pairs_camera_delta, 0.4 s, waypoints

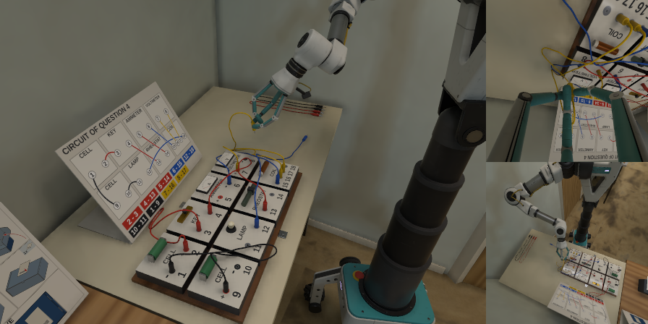R 33 -129 1086, -56 66 50, -43 28 -86, 14, tips 0 -1 197, 13 12 197, 18 -11 178. Base. Camera 711, 0 -80 -60

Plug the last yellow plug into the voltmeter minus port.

position x=-25 y=+65 z=+8 rotation rx=-4.7 ry=-5.0 rz=+10.4 grip=-14 thumb thumb_x=+0 thumb_y=+8 thumb_z=-3 index index_x=-13 index_y=-10 index_z=-5 middle middle_x=-1 middle_y=+0 middle_z=+0 | base forward=+0 left=-1 turn_left=+0.0
